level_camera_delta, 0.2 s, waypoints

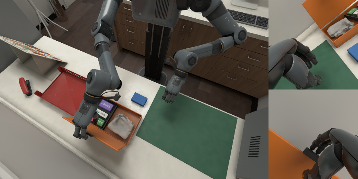R -219 552 95, -16 94 -31, -43 -34 -83, 52, tips 17 13 124, 27 80 125, 6 81 125, -13 40 67. L 151 672 295, -9 98 -16, 46 18 87, 27, tips 17 -25 123, 25 -68 124, 6 -69 125, -15 -69 121. Base. Camera 800, -5 89 45, 100 5 0

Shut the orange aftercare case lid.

R517513532503500499501t500500500i500500500m500500500r500500500 L500500500500500500501t500500500i500500500m500501500r500501500 B500500500
